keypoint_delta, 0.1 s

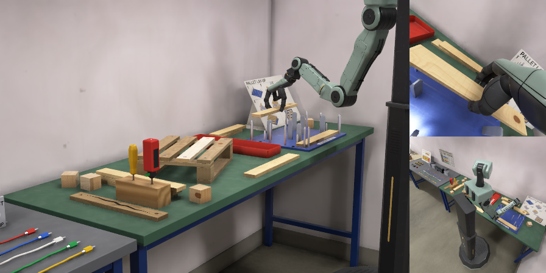R 367 495 3024, 0 100 0, -82 0 57, 49, tips 20 22 149, 31 90 150, 8 90 150, -14 52 68. Base. Camera 1496, 0 21 98, 100 0 0

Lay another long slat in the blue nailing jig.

R502515499485500509509499491t502529493i499484497m500485496r500500500
